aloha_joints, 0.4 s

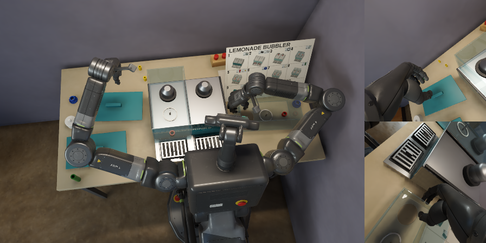R joints 120 52 -89 125 106 -79 -12, 393 -157 110, -1 -37 -93, 6 93 -37, 28, tips 15 26 124, 24 69 125, 6 69 125, -10 40 63, -22 39 60. L joints 152 66 -99 94 97 -93 25, 511 378 312, -9 0 -100, -100 4 9, 28, tips 15 -25 125, 21 -68 125, 4 -68 125, -12 -68 122, -28 -71 109. Torso joints 112. Base. Camera -116 192 1343, 36 -5 -93, -12 -99 1
[2.654, 1.160, -1.729, 1.638, 1.688, -1.615, 0.443, 0.29, 0.015, -0.025, 0.125, 0.021, -0.068, 0.125, 0.004, -0.068, 0.125, -0.012, -0.068, 0.122, -0.028, -0.071, 0.109, 2.103, 0.906, -1.561, 2.190, 1.858, -1.384, -0.216, 0.29, 0.015, 0.026, 0.124, 0.024, 0.069, 0.125, 0.006, 0.069, 0.125, -0.010, 0.040, 0.063, -0.022, 0.039, 0.060, 0.112, 0.000, 0.000, 0.000]

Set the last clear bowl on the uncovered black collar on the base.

[2.655, 1.160, -1.728, 1.638, 1.688, -1.616, 0.443, 0.29, 0.015, -0.026, 0.125, 0.021, -0.068, 0.125, 0.004, -0.068, 0.125, -0.012, -0.068, 0.122, -0.028, -0.070, 0.109, 2.093, 0.883, -1.570, 2.186, 1.846, -1.375, -0.199, 0.24, 0.015, 0.031, 0.124, 0.024, 0.070, 0.125, 0.006, 0.069, 0.125, -0.010, 0.040, 0.066, -0.021, 0.039, 0.060, 0.111, 0.000, 0.000, 0.000]
